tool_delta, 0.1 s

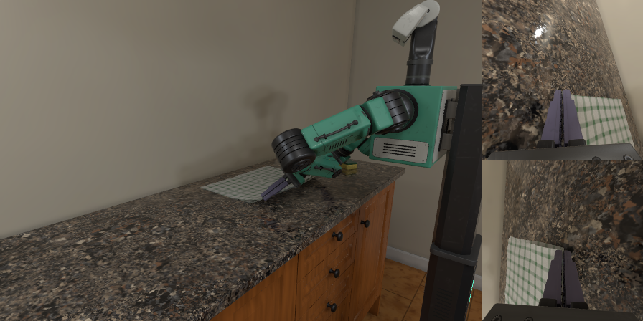R 371 360 1298, -31 74 60, 57 65 -50, 3. L 83 363 971, -79 60 -11, -56 -65 51, 3. Camera 405, 0 24 97, 100 0 0

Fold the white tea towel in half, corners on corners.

R500530492499500500501 L505470494501500500501
